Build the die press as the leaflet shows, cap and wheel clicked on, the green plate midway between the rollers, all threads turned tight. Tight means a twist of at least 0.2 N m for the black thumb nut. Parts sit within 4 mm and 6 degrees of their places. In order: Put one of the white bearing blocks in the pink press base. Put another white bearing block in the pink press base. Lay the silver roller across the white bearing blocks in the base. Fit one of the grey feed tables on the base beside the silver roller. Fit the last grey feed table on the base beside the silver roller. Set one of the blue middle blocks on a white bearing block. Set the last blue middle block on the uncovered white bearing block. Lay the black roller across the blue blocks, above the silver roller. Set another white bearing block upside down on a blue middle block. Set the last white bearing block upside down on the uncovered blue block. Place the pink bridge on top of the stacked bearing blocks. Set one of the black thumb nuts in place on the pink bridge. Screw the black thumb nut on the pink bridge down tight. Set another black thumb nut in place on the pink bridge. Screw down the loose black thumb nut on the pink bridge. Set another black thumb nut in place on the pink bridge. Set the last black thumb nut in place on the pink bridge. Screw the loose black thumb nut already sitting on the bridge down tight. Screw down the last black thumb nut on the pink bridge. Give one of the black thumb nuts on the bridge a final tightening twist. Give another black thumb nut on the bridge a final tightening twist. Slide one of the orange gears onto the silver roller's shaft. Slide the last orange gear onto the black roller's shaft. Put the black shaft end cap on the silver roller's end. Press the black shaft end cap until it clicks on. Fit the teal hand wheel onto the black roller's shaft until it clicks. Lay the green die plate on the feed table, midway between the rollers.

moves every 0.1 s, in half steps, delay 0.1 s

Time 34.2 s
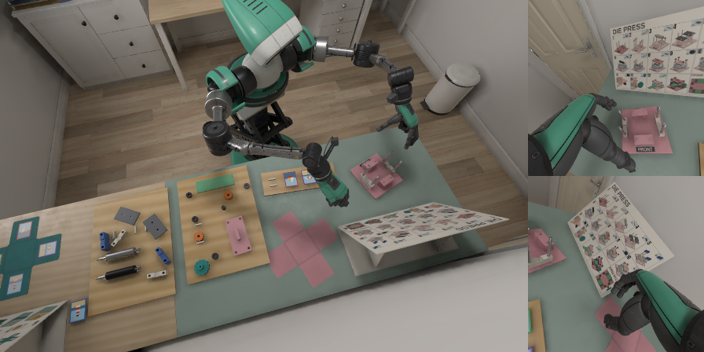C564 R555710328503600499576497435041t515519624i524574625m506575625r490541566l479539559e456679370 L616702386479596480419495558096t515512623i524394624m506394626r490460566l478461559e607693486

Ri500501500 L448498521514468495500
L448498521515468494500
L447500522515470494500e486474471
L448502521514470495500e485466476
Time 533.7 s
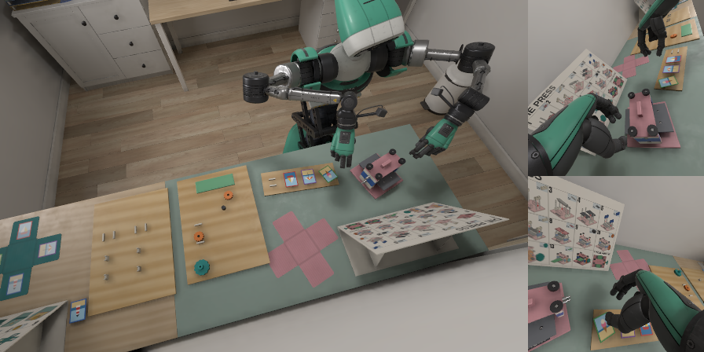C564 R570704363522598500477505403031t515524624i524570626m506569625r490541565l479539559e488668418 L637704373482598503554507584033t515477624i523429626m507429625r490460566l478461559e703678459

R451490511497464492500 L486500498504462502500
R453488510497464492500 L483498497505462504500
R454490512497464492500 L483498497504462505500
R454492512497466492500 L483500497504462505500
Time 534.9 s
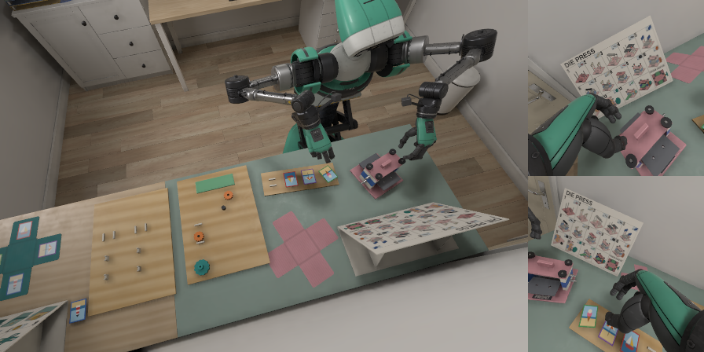C564 R552700368530595508525500403031t515524624i524570626m506569625r490541565l479539559e468688435 L625704370477597494472500596033t515477624i523429626m507429625r490460566l478461559e693663456

L446500490508464487500e417458455
L443508490508466487500e408462456
L443520490508466487500
L446534490508466487500
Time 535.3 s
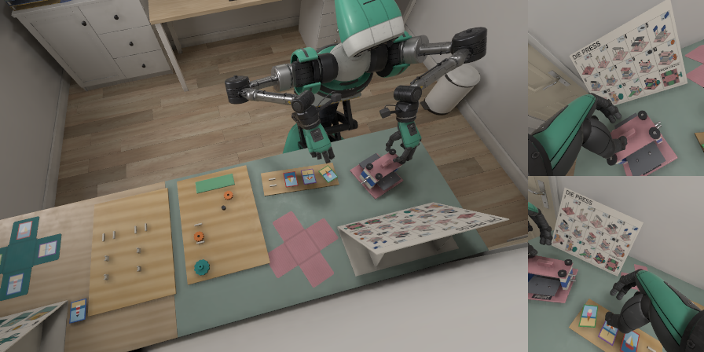C564 R552701368530595508525500403031t515524624i524570626m506569625r490541565l479539559e469688435 L614705368487599494448498585033t515477624i523429626m507429625r490460566l478461559e676655446

L447544489508468487500
L450546490507470490500
L457540492506474491500
L472530496502482493500
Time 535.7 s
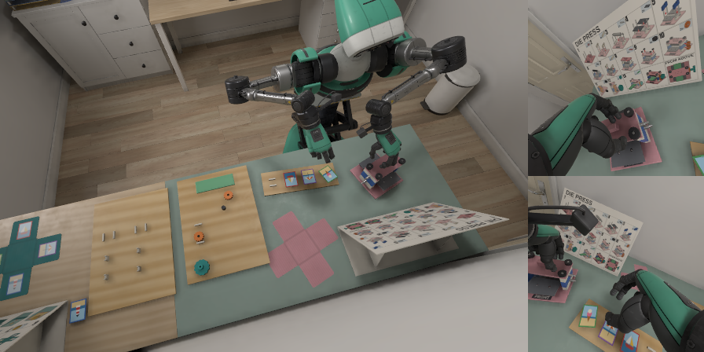C564 R552700368530595508525500403031t515524624i524570626m506569625r490541565l479539559e469688435 L603715366497600499429499571033t515477624i523429626m507429625r490460566l478461559e656655436

L483516497502488496500
L493506500
hold
hold
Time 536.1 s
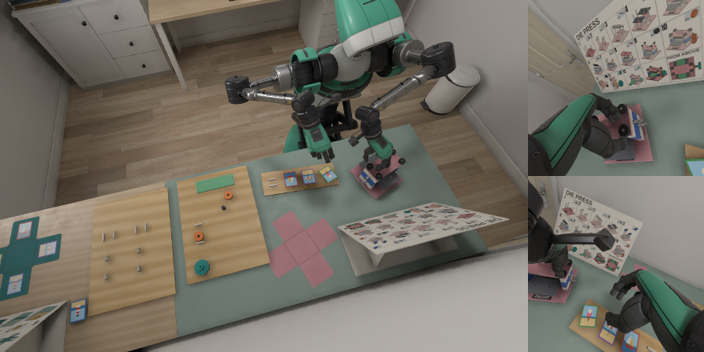C564 R552700368530595508525500403031t515524624i524570626m506569625r490541565l479539559e469688435 L600718365500600500424500565033t515477624i523429626m507429625r490460566l478461559e648658433

hold
hold
L500514500
L500528500t500498500i500503500m500503500
L500528500t500492500i500509500m500509500
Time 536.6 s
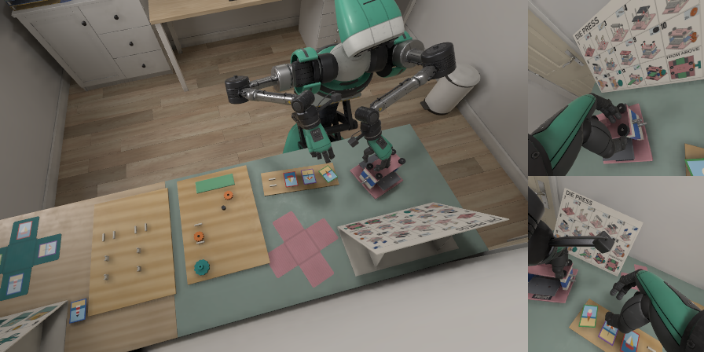C564 R552700368530595508525500403031t515524624i524570626m506569625r490541565l479539559e469688435 L600719365500600500424500565033t515477624i523429626m507429625r490460566l478461559e648658433

L500518500t500497499i500502499m500502499
L500508500500504500500t501482496i499509498m499508497r500500498l501500499
L500502500499506498500t500501500i500504500m500504500r500500501l501500500
L503498500499506498500t500504501i501503501m500503501r500500501
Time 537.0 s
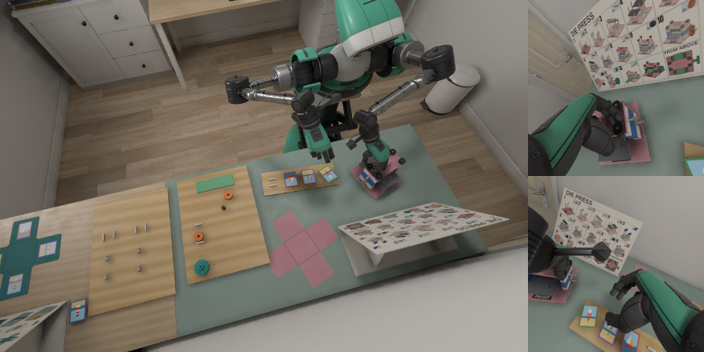C564 R552700368530595508525500403031t515524624i524570626m506569625r490541565l479539559e469688435 L600723365500600500425500566019t516470623i523436625m506436624r490460565l479461559e648660432

L503498500500514500500t500492498i500502499m500503499r500500501
L500500500501550502500t502472490i498509496m499509495r500500497l500499498
L500500500500586500500t503468487i498513494m499512493l500500497
L502498499500590500500t502469487i498514495m500513494r500500497e584506520
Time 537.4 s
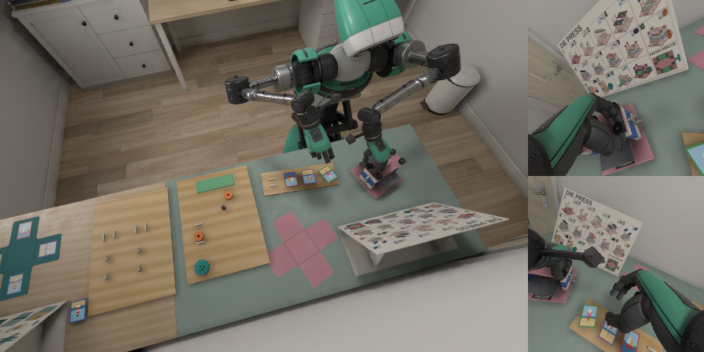C564 R552701368530595508525500403031t515524624i524570626m506569625r490541565l479539559e469688435 L600723365500600500445500583017t517470624i523437625m506438624r490460564l479461558e653660433

L503498498500580500500t501467485i498517494m500513494r500500497l501500498
L500498497500574500500t499465482i497519492m500514493r500500497l501499498
L499498496500572500500t497463481i497520492m500514493l501499498e557526513
L499498496498570501500r500500497l500500498
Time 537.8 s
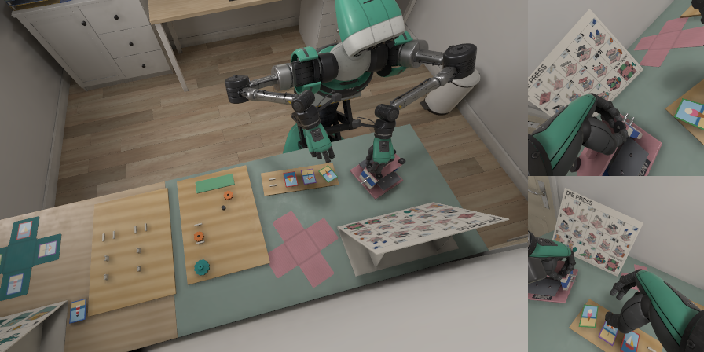C564 R552700368530595508525500403031t515524624i524570626m506569625r490541565l479539559e468688435 L600723366501600500501500600014t523467623i523437625m505440623r490460561l479460555e670663436

L498498497498566501500t494464481l500500498
L498496497498542501500t492466483m500512494r500499497l500500498
Lt490468484i498519492m500510494l500499498
L496496498500504500500t488469485i498518493m500508495
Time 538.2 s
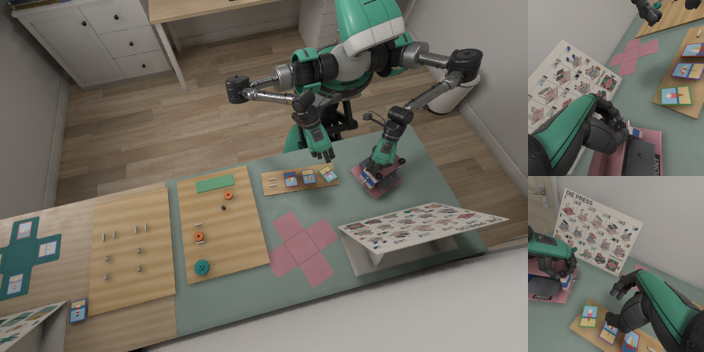C564 R552700368530595508525500403031t515524624i524570626m506569625r490541565l479539559e469688435 L601723366500600499537500593012t525467623i523437625m505442623r491460558l479460552e678669438

Lt487470486i498517493m501508496r499499499
Lt486472487i497515494m501507496l500499499
Lt486472487r499499499
Lt493479492i498511496m501505497
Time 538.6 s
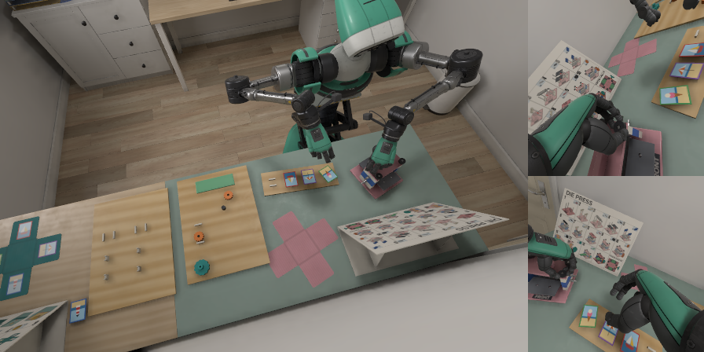C564 R552700368530595508525500403031t515524624i524570626m506569625r490541565l479539559e469688435 L600723366500600500537500593013t524467623i524437624m505441623r490459557l478459551e678669438

Lt496493498i500504499m500502499
Lt501500500i501500500m499500500r500500501l500501501
Lt500501500i500499500m500499500
Lt499501500i500498500m500498500
Lt499501499i500497500m501497500
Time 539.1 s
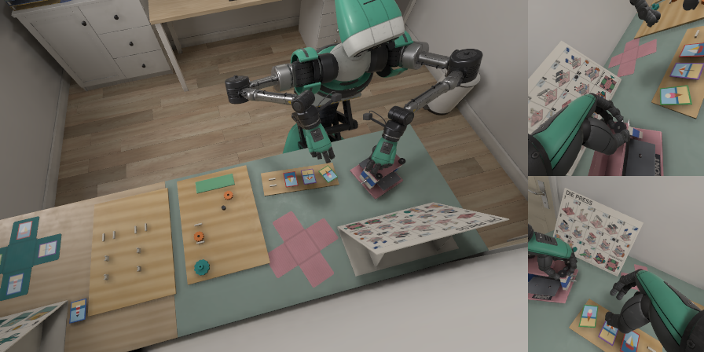C564 R552700368530595508525500403031t515524624i524570626m506569625r490541565l479539559e469688435 L600723365500600500538500593016t525470623i525436625m504441623r490459557l478459552e678669438

Lt497505499i500494500m500493500r500501501l501500501
Lt493507500i500494500m501490501r500500503
Lt491507502i499496501r500501504l501501505
Lt493504502m502495502
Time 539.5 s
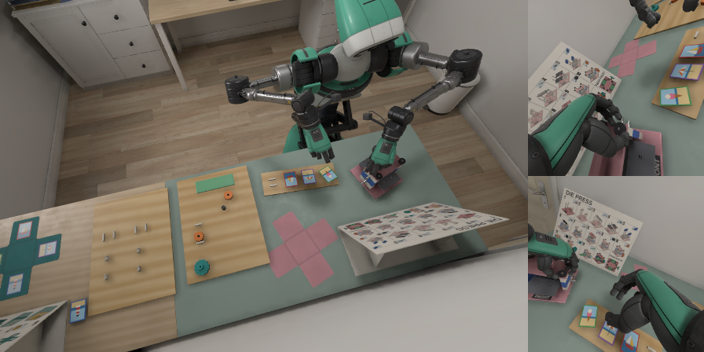C564 R552700368530595508525500403031t515524624i524570626m506569625r490541565l479539559e468688435 L600723365500600499538500593027t522474623i524431625m504434623r490459558l478459553e678669437

Lt496501501l500501503
Lt499499500r500500502l500500502
Lr500500502l500500502
Lr500500502
Lr500500502l500500502
Lr500500502
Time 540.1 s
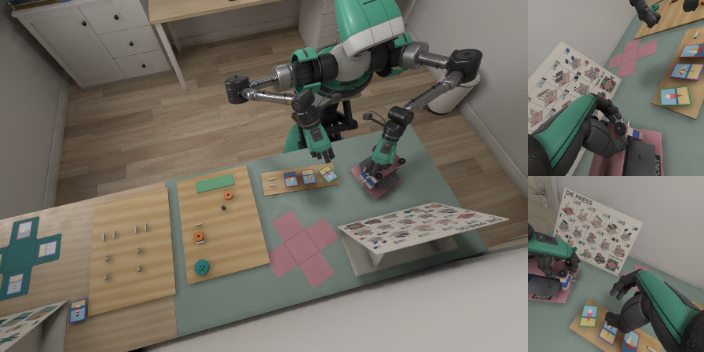C564 R552700368530595508525500403031t515524624i524570626m506569625r490541565l479539559e469688435 L600723365500600500538500593034t516478624i524429626m506429625r490460564l478461559e678669437

Lr500500502
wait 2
L500500503500458500500
L498500504501414502500t499497500i500504500m500503500e441450494
L495498504500396500500t499492500i500509500m500509500
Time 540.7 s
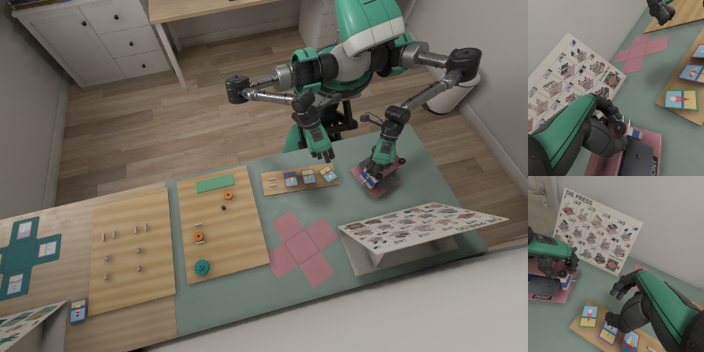C564 R552700368530595508525500403031t515524624i524570626m506569625r490541565l479539559e468688435 L600723365500600500527500596034t516478624i524429626m506429625r490460566l478461559e676667437

L497498500499400498500t500489500i500506500m500511500
L499498498499440498500t500496500i500506500m500506500
Li500502499m500501499
L503500500500502500500t503483494i499509497m499508496r500500499l501500499
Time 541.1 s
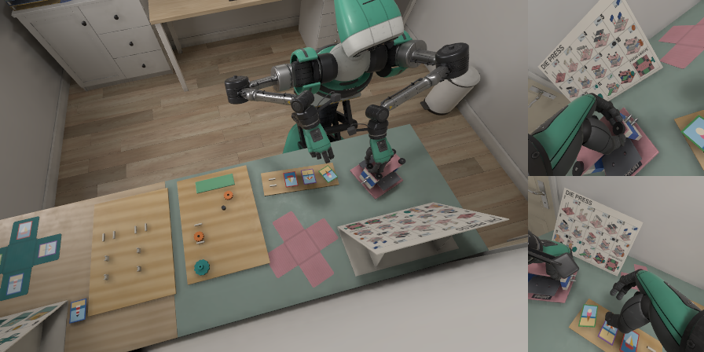C564 R552701368530595508525500403031t515524624i524570626m506569625r490541565l479539559e469688435 L600723365500600500464500593021t514472625i524437626m507436626r490460566l478461559e662660434

L501500502500510500500t505468487i498515494m499514493r500500497l501500497
L500498500500532500500i498514495e527500510
L500498500500554500500t503469487i497515495m499514494r500500497
L500498500500564500500t502471488i497514495m500512495r500500497l501500498
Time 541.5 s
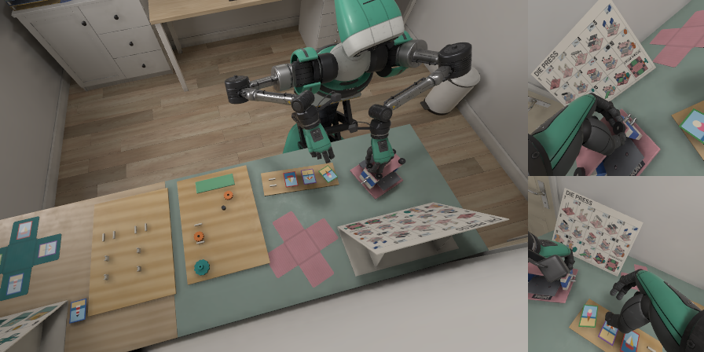C564 R552700368530595508525500403031t515524624i524570626m506569625r490541565l479539559e468688435 L600723366500600500479500598017t517470624i524438625m506439624r490460563l479460557e664661435

L498498501500566500500t501469487i497517494l501499498
L498500501500566500500t500468486i498519493m500511495r500500497l500499498e547528510
L497500502498562501500t497469487r500499497l500500498
L496498501498540501500t494472488i497517493m500509496l500500498
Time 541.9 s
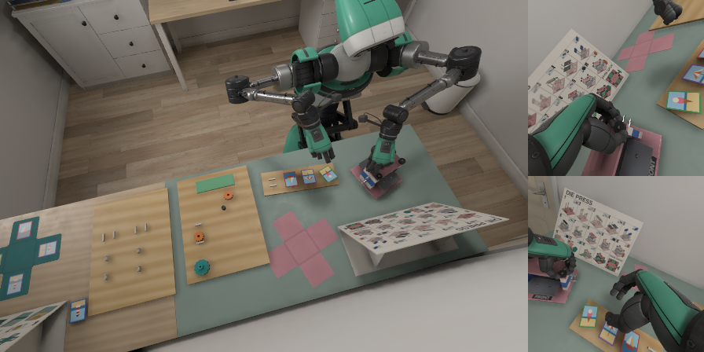C564 R552701368530595508525500403031t515524624i524570626m506569625r490541565l479539559e469688435 L600723366501600500521500598014t522469624i524437625m505441624r490460560l479460555e675666437

Lt491475490i497516494m501507497r500499497l500499498
Lt489478491i497515495m501506497l500499498
Lt488479491i498514495m501505497r500499498
Lt487480492m501504498r500499499l500499499
Lt487480492i498513495
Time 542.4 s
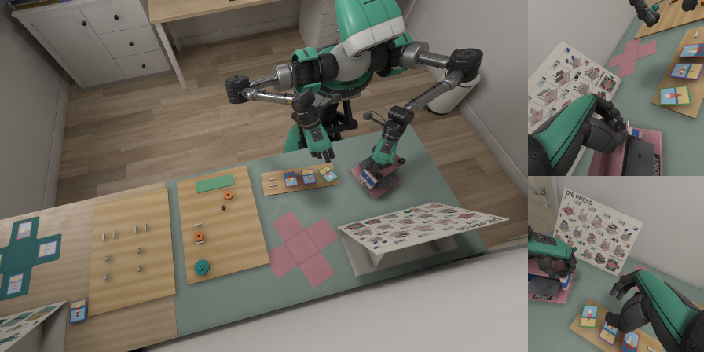C564 R552700368530595508525500403031t515524624i524570626m506569625r490541565l479539559e468688435 L600723366500600499538501593013t523468624i524437625m505442624r490459557l478459552e678669438

Lt494486496i498510497m501503499
Lt497495498i499503499m500501499
Lt501500500i500499500m500499500l500501500
Lt502500500i500499500
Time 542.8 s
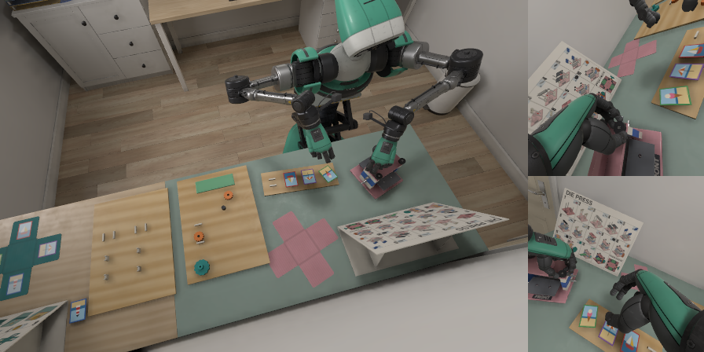C564 R552700368530595508525500403031t515524624i524570626m506569625r490541565l479539559e468688435 L600723366500600499538501593016t520470624i524437625m504441624r490458556l478458551e678669438

Lt501501500i500498500m500498500
Lt500501500i500498500m500497500
Lt499505500i500495500m500493500r500501502l501500501
Lt496507500i500494500m501489501
Lt495505500m502489501r500501506l501502505
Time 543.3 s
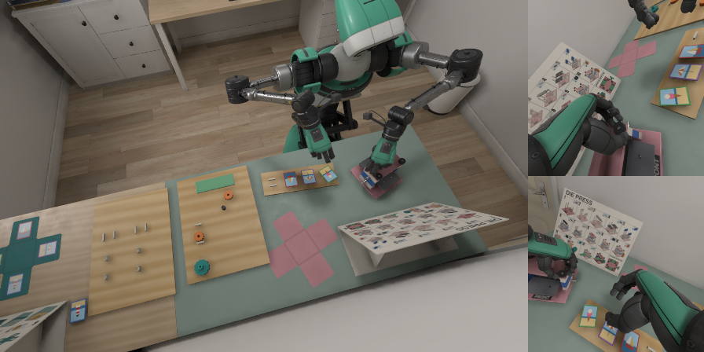C564 R552700368530595508525500403031t515524624i524570626m506569625r490541565l479539559e468688435 L600723366500600499538501592022t521473624i524434625m504437624r490458557l478459551e678669438

Lm502495501l500501504
Lt497500500
Lr500500502l500500502
Lm500501500r500500502
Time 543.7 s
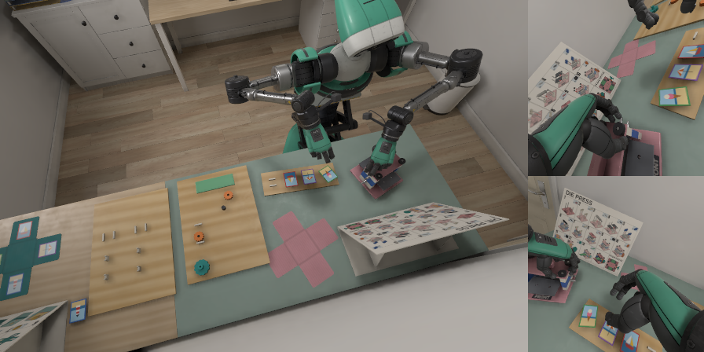C564 R552700368530595508525500403031t515524624i524570626m506569625r490541565l479539559e468688435 L600723366500600499538501592034t516478624i524429625m506428625r490459562l478460556e678669438

Ll500500502
Lr500500502
Lr500500502l500500502
hold
Ll501501501
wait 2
L501494502
L501486502
